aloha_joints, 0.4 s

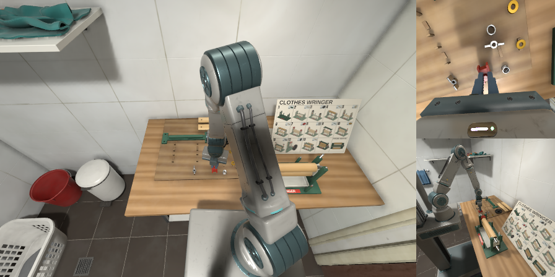R joints -29 36 -9 132 25 14 9, 403 129 841, 0 0 -100, -21 -98 0, 9. Torso joints 562. Base. Camera 0 152 1567, 62 1 -78, 2 -100 0
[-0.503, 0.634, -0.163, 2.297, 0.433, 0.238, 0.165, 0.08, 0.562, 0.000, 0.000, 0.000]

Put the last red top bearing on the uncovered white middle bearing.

[-0.481, 0.403, -0.308, 2.361, 0.305, 0.413, 0.131, 0.00, 0.562, 0.000, 0.000, 0.000]
